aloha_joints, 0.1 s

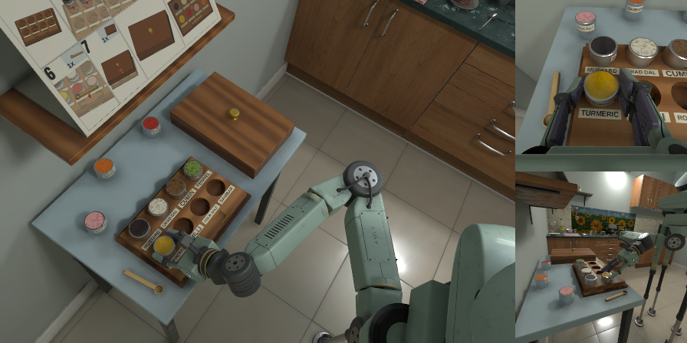R joints 76 91 -88 140 -141 79 80, 731 -74 825, 79 -16 -59, -20 -98 1, 51. Torso joints 543. Base. Camera 535 190 1775, 5 -50 -86, -94 -32 13
[1.329, 1.580, -1.541, 2.440, -2.458, 1.372, 1.398, 0.42, 0.543, 0.000, 0.000, 0.000]

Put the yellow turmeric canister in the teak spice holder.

[1.329, 1.579, -1.538, 2.437, -2.448, 1.370, 1.395, 0.55, 0.542, 0.000, 0.000, 0.000]
